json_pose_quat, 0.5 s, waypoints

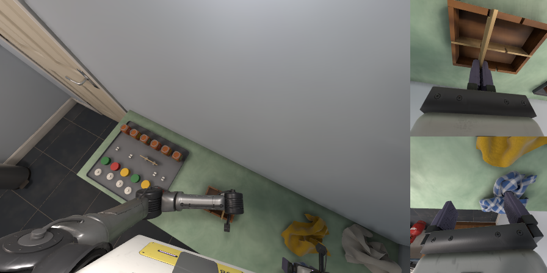R 50 -400 171, 0 0 -100, 0 -100 0, 94. L 213 -100 89, 0 -1 -100, 14 99 -1, 3. Base. Head 15 69. Camera 214 14 883, 35 9 -93, 26 -97 0
{"right": {"position": [0.050, -0.400, 0.171], "rotation": [0.001, -1.000, 0.000, -0.001], "gripper": 0.094}, "left": {"position": [0.213, -0.100, 0.089], "rotation": [0.001, 0.068, 0.998, -0.004], "gripper": 0.003}, "base": [0.000, 0.000, 0.000], "head": [0.262, 1.199]}

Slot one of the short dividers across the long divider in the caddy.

{"left": {"position": [0.214, -0.099, 0.080], "gripper": 0.000}, "head": [0.263, 1.199]}
